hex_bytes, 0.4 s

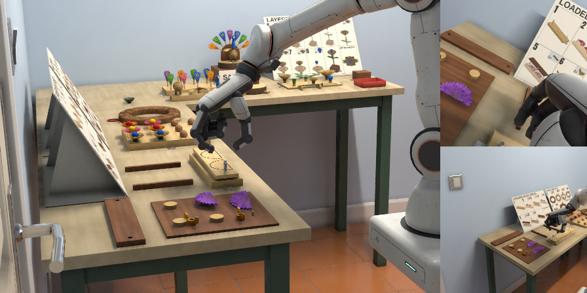R -5 481 1732, 5 99 -15, -98 1 -21, 25, tips 23 34 158, 23 99 159, 9 62 104, -14 57 93, -30 56 84. Base. Camera 562, -1 26 97, 100 3 0

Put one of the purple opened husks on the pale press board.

C8D7F68D67C76D985CD807FC8487F280A7AB7E47F38017D97FD8047EA7F87F87EA800800800
